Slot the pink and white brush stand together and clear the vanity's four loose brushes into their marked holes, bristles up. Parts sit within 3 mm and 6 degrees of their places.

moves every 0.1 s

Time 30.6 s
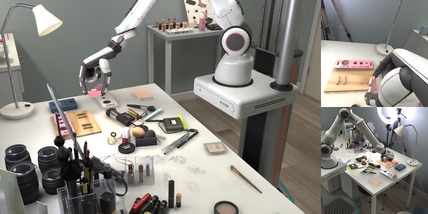C525 R429637590501590456400499496032t520530676i521603678m509563593r485560582l469558575e528506603

R514510523480483498500
R515513524481483498500
R517518525482484498500
R518523524484485498500t501505500
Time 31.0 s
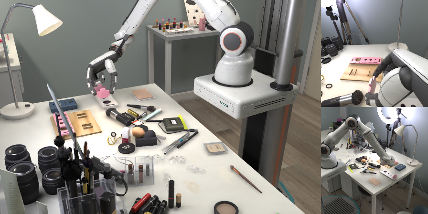C525 R437641598517574435404497472032t520530676i521603678m509563593r485560582l469558575e517521620

R514523517489489499500
R508520509494494500500
R504512503
R501504501
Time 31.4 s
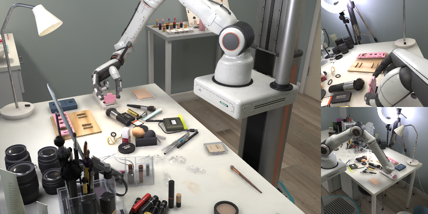C525 R441648603525566429408494462032t520529677i521603678m509563593r485560582l469558575e511533629

hold
hold
hold
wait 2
R500499498
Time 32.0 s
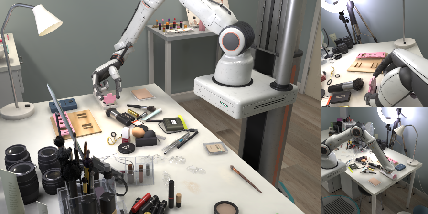C525 R441649603525567430408494462032t520529677i521603678m509563593r485560582l469558575e511533629

hold
hold
hold
R501502501500500499500
R502504502500500497500
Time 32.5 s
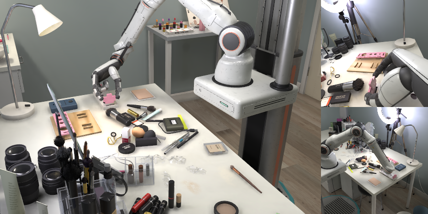C525 R441649602525567430408494462032t520529677i521603678m509563593r485560582l469558575e511533629

R502505501
R501504500
R500504500
R501505500
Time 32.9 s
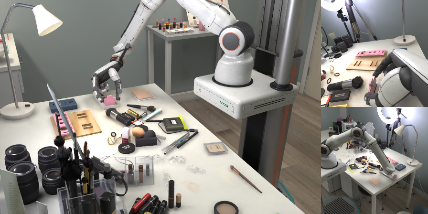C525 R441651603527566429408497462032t520529677i521603678m509563593r485560582l469558575e510535629

R501503499
R501501499
hold
hold
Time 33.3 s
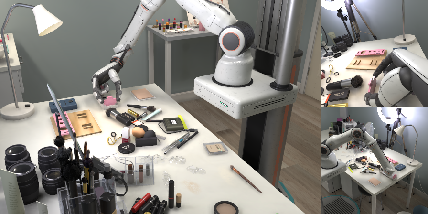C525 R441653603527566430408497462032t521529677i521602678m509563593r485560582l469558575e509536630

R501501500499500500500
R501503500
R500503500499500500500
R500502499
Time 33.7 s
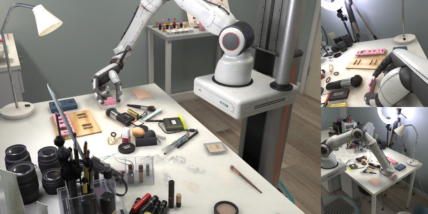C525 R441654603527565429408496462032t521529677i521602678m509563593r485560582l469558575e509537630

hold
hold
Rt500505499i501496499
Rt500502500i500499500
Rt500499500i500501500
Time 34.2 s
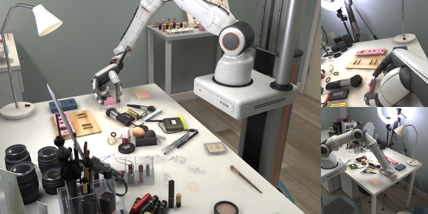C525 R441654603527565429408496462033t521529677i521603678m509563593r485560582l469558575e508538630

Rt500499500i500501500
Rt500498500i500502500
Rt500498500i500503500
Rt500495500i500506500m500500502r500499502l500499502
Rt500495500i500506500m500499507l500500504
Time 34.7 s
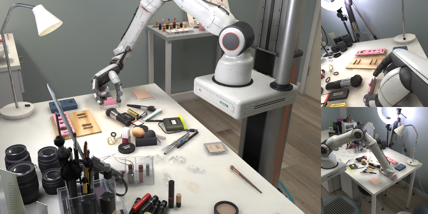C525 R441654603527565429408496462040t521524677i521608678m509563595r485559584l469558576e508538630

Rm500500508r500499503l500500505
Rm500500507r500500503l500500504
R501497500m500500505r500500503
R501490500r500500503l501500502
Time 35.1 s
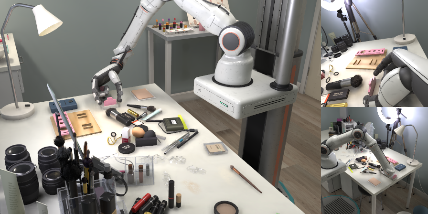C525 R441653603527565429408496462044t521522677i521611678m509562604r486559587l469558581e509538630

R500481498m500500502r500500503l501500502
R492473490504500500500r500500503
R482469480508500501500r500500503l500499501
R473473469511499502500l500499501
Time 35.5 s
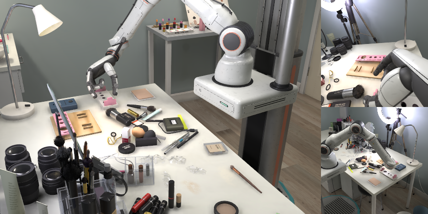C525 R437644599526569432407498462044t521522677i521611678m509562605r486559591l469557583e511529624

R469483463513499503500r500499502l501499501
R467489460515499505500l501499501
R467493459515500507500r500499502l501499501
R469496457516500508500
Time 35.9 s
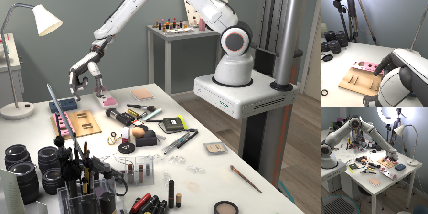C525 R420639581522584451408501461044t521522677i521611678m509562605r486557594l470556584e511522610

R470498456518500509500
R469500457518501509500
R468504459517500508500
R470511465514500507500
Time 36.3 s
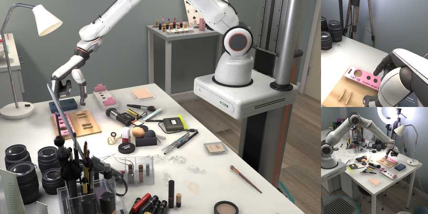C525 R406641565513596474408501460044t521522677i521611678m509562605r486557594l470555584e510520595

R473517471510500506500
R484519483506500504500
R493517493
R498510499500500502500
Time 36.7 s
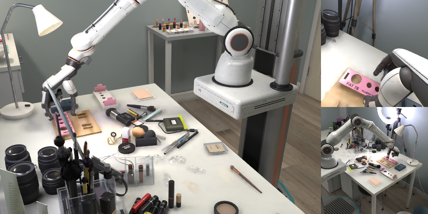C525 R399649559510598481408501460044t521522677i521611678m509562605r486557594l470555584e505525589

hold
hold
hold
hold
R501499500
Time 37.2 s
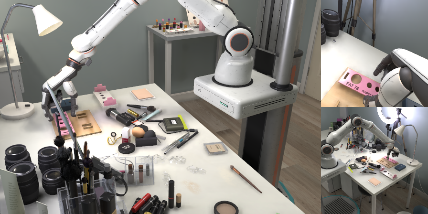C525 R399650559509598481408500460044t521522677i521611678m509562605r486557594l470555584e504525589

hold
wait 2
R501506501
R501513501
R502515500
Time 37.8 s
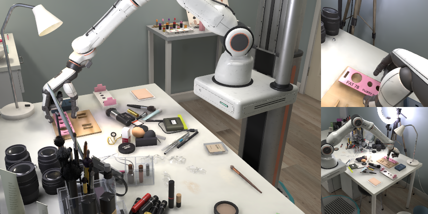C525 R399652559509598481408500460044t521522677i521611678m509562605r486557594l470555584e503527589

R501511500
R501506500
hold
hold
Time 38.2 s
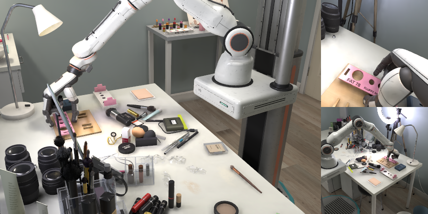C525 R399656559509598481408500460044t521522677i521611678m509562605r486557594l470555584e502529589

hold
Rt500506500i500495500
hold
Rt500506500i500495500
Rt500505500i500495500
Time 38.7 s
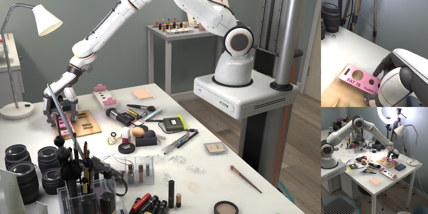C525 R399656559509598481408500460037t521527677i521607678m509562605r486557594l470555584e502529589

Rt500505500
Rt500505500i500496500
Rt500503499r500500499
Rt501506499i501493499m500500496r500500496l500501497
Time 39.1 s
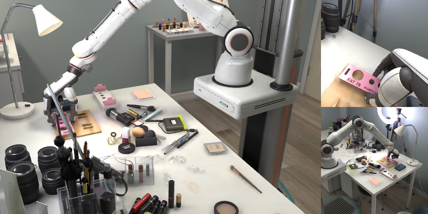C525 R399656559509598481408500460032t521530677i521604678m509562605r486557593l470555584e502529589

Rt501507499l501501496
Rt501508499i501492499m500500495r500500496l501501496
R501497500m500500495r500500496l501501496
R501495500m500500496r500501496
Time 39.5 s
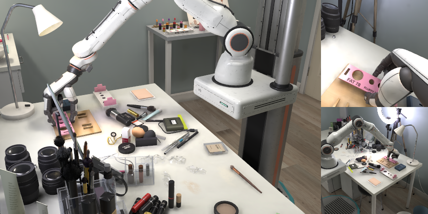C525 R399656559508598481408500460031t521530677i522603678m509562598r486557587l470557578e502528589

R501492500m500500496r500501496l500501497
R501489500m500500496r500501496l500501497
R501489500
Rm500500496r500501496l500501497
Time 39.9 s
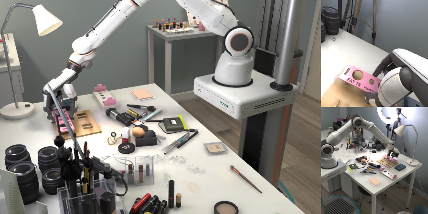C525 R399652559508598481408500460031t522530677i522603678m509562593r486558583l469558575e503527589

hold
R501499500m500501497r499501497l500501498
hold
R502493502m500501498r499502499
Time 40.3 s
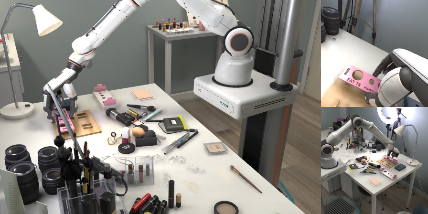C525 R399652559509598481408500460032t522530677i522603678m509563590r485559580l469560573e504526589

R503484506
R507476517499499500500
R514475532499498501500
R519477542
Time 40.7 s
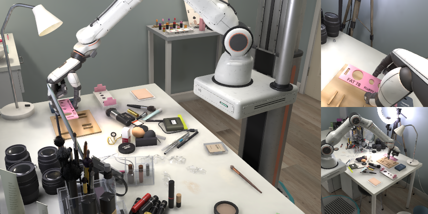C525 R403643569507598480409498459032t522530677i522603678m509564589r485560580l469560573e508521593

R522479545
R525482547
R527486548
R528492549501500499500
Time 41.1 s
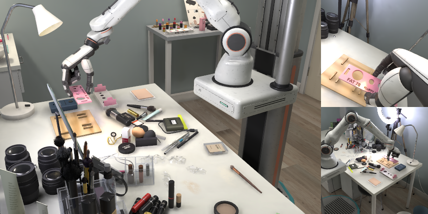C525 R414636589507598480409498459032t522530677i522603678m509564589r485560580l469560573e517513601

R527498549
R527502548
R528504550501500499500
R528507548501501499500
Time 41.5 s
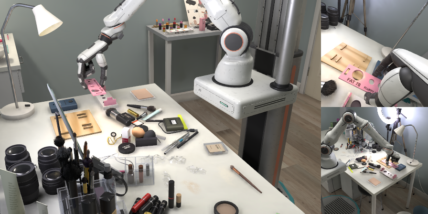C525 R424637607507598481409498459032t522530677i522603678m509564589r485560580l469560573e523511609

R526510543
R521514533
R512516520
R506514508501500499500
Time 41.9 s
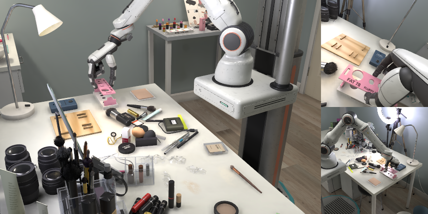C525 R433643622507598480408499460032t522530677i522603678m509564589r485560580l469560573e524512616

hold
hold
hold
R501499500
hold
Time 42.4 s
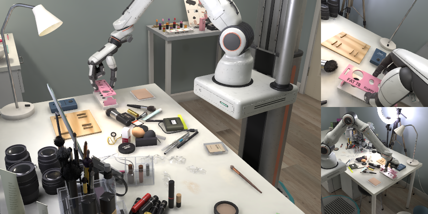C525 R433644622508598481408499460032t522530677i522603678m509564589r485560580l469560573e524513616

R501502501
R501505502500500501500
R501506501
R501505500
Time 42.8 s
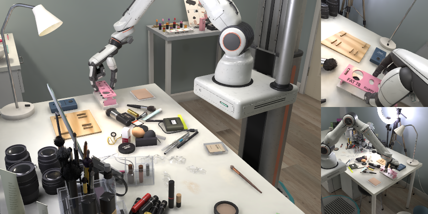C525 R433646623507598481408499460032t522530677i522603678m509564589r485560580l469560573e523514617

R501505499
R501504500
R501502500
hold
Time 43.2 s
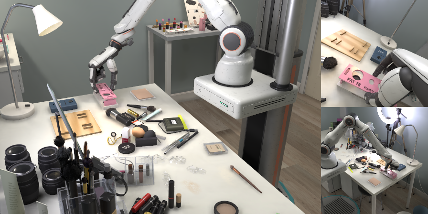C525 R433648623507598481408499460032t522530677i522603678m509564589r485560580l469560573e522515618

R501499499
hold
hold
hold
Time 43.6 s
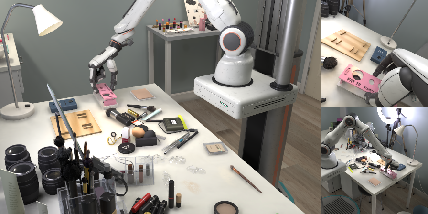C525 R433648623507598481408499460032t522530677i522603678m509564589r485560580l469560573e522515618

R501502499
R502506499501500501500
R502506499
R501502499
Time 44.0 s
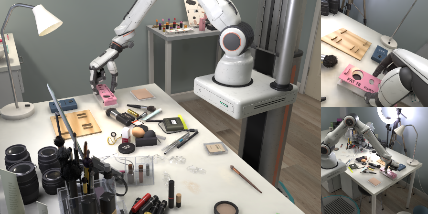C525 R433650623506598482408498460032t522530677i522603678m509564589r485560580l469560573e521515618

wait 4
R501500499
hold
hold
R501500499r500501499
Rt500502500i499500501m500500501
Rt500488502i499514502m500499505r500500502
Rt500471502i499535500m500499508r500496504l501499502
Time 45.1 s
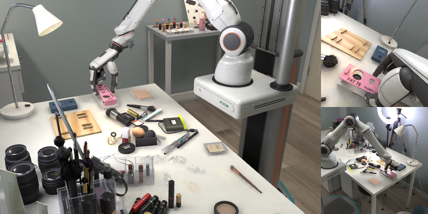C525 R433650622506598482408498460037t521528678i521608680m509563591r486561580l469560572e521515618

Rt500460499i501538498m500500508r500499507l502497507
Rt500471497i501523497m500500509r500498510l501497509
Rt500483496i501511497m500500508r500499508l500499505
Rm500499506r500499506l500499502
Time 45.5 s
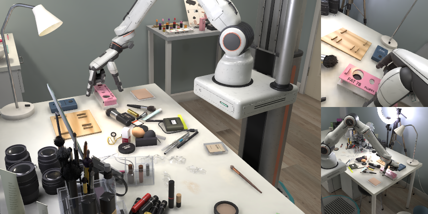C525 R433651622506598482408498460095t521487676i521646677m509562603r486557591l469556581e521515618

Rt500497499l500500502
hold
Rl501500502
Rt500507501i500499500l501499502
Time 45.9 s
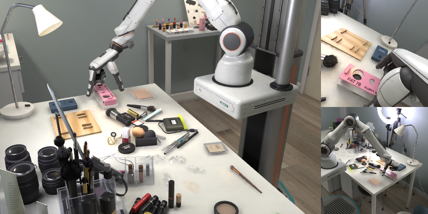C525 R433651622506598482408498460096t521485675i522644678m509562605r486557594l470556583e521515618

R501492500t500512501i500494500
R501483500t500516501i500491500
R501474499t500513500i500491499
R501468499t500513500i500490499
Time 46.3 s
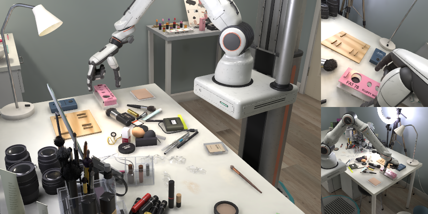C525 R433643622506598482408498460071t522504677i522631678m509562605r486557594l470555584e524513616

R501472499t500513500i500489500
R501481500t500513500i500488500
R500490499t500510499i499487499
Rt500509494i500488493
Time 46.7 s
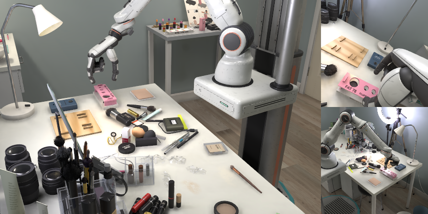C525 R433636622506598482408498460050t522518676i522616678m509562605r486557594l470555584e528509614

Rt500509487i501488484
Rt500507486i502489481
R501499500t500503491i502490487
Rt502506491i502490495
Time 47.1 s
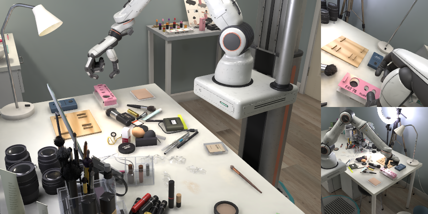C525 R433636622506598482408498460030t522528661i524598657m509562605r486557594l470555584e528509614

Rt502511493i501490499
Rt501511495i500495500 B493503500
Rt501508498i500496500 B480507500
R503498500500500500500t501504500 B466512500
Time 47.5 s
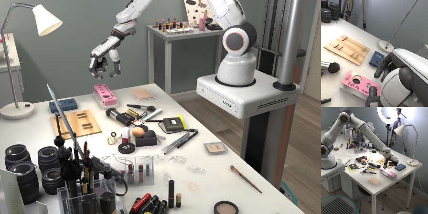C525 R438636623507598482408499460014t524541654i525590657m509562605r486557594l470555584e532509614

B456516500
Rt500502500 B453518500
Rt500503500i500499500 B456516499
Rt500500499i500498499 B466512499
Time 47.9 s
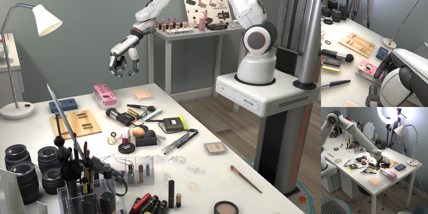C525 R458635626506598482408499460011t525544655i525589657m509562605r486557594l470555584e552509618

Rt500499500i500499500 B482507500
Rt500501500i500499500
Rt500503499i500497499m500500497r500500497l500501498
Rt500501500i500499500m500501500r500499500l500501500
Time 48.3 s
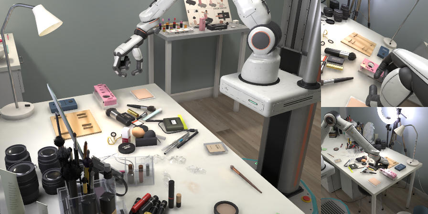C525 R462636627506598482408498460008t525545654i525587656m509561603r486557592l470556583e557509618

Rt500500501i500501500m500500501r500500501l500500501
Rt500500501
hold
hold
R502492496500502501500
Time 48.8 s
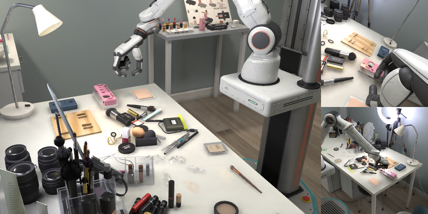C525 R462636627506598482408499460009t525545655i525589656m509561605r486557594l469556585e557509618

R503487490499506502500
R507497479498513504500
R510511470497519505500
R513516470498520504500
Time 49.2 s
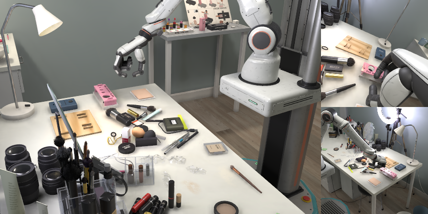C525 R464635619498598479403493477009t525545655i525589656m509561605r486557594l469556585e563504613

R513515473500519502500
R512512475500517501500
R510509476500516500500
R510506478500515499500
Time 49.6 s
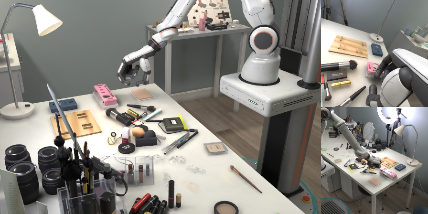C525 R468641608490597480400491504009t525545655i525589656m509561605r486557594l469556585e567500605

R510506478499514498500
R511507479498513498500
R510507480498512497500
R510507481498512496500
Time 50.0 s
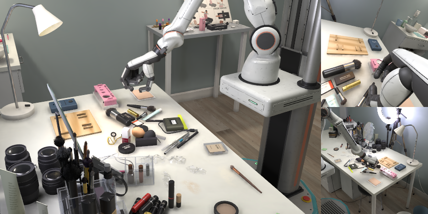C525 R473644599490597479403495524009t525545655i525589656m509561605r486557594l469556585e569499599

R509506483497511496500
R509506484497511496500
R507505485497510497500
R507505485497510496500
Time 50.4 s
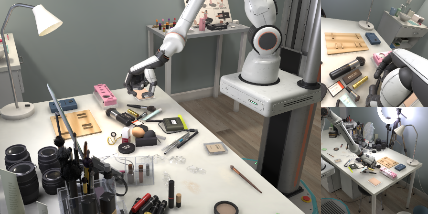C525 R476647591492597477408502540009t525545655i525589656m509561605r486557594l469556585e569498595

R508505486496510496500
R509507485496509496500
R510513484496509495500
R509517486496508495500
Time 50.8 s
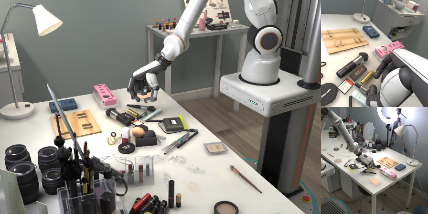C525 R480650584494596472415510552009t525545655i525589656m509561605r486557594l469556585e568499591

R505516492498505497500
R502511497499502499500
hold
hold
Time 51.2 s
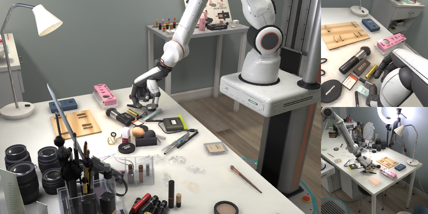C525 R481656582496595470418514556009t525545655i525589656m509561605r486557594l469556585e564501590

hold
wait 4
R500499501
hold
R500500500
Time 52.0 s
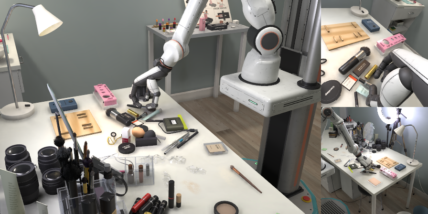C525 R481655582496595470418514556009t525545655i525589656m509561605r486557594l469556585e564501590

hold
hold
R501501500500502500500
R501503499500504500500
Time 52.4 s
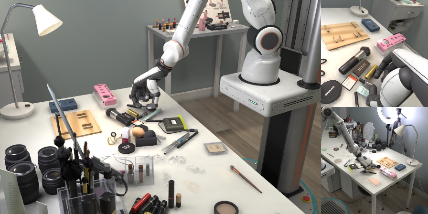C525 R481656582495595470419514557009t525545655i525589656m509561605r486557594l469556585e563501590

R502509498500506500500
R503514498500508501500
R503515498500507501500
R502512498
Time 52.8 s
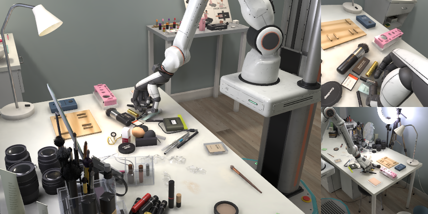C525 R482660581492595470424514564009t525545655i525589656m509561605r486557594l469556585e559504588

R501508499
hold
hold
Rt499501500i500499500
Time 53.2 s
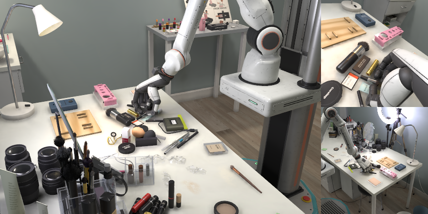C525 R482663581491595470425514565008t525545654i525589656m509561605r486557594l469556585e557505587

Rt499504500i500495500
hold
Ri501495500
Rt500502501i501495500
